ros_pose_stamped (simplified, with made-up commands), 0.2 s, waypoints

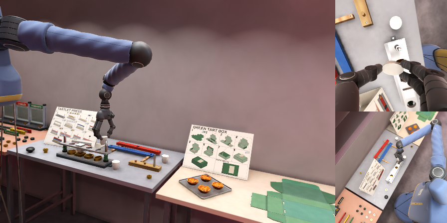R 473 -487 976, 0 0 -100, -88 48 0, 41, tips 0 -32 176, 15 32 178, -15 31 178. Base. Camera -900 -1172 1419, 96 20 -17, 22 -97 7
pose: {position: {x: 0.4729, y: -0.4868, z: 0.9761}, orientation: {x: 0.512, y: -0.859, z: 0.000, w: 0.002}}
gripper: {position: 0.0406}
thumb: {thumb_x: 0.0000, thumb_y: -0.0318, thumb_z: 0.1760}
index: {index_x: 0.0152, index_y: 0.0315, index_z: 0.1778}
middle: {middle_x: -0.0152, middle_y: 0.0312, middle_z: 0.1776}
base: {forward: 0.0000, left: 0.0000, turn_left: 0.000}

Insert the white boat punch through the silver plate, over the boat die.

pose: {position: {x: 0.4622, y: -0.4756, z: 0.9837}, orientation: {x: 0.574, y: -0.819, z: 0.000, w: 0.002}}
gripper: {position: 0.0256}
thumb: {thumb_x: 0.0000, thumb_y: -0.0178, thumb_z: 0.1718}
index: {index_x: 0.0152, index_y: 0.0205, index_z: 0.1751}
middle: {middle_x: -0.0152, middle_y: 0.0210, middle_z: 0.1750}
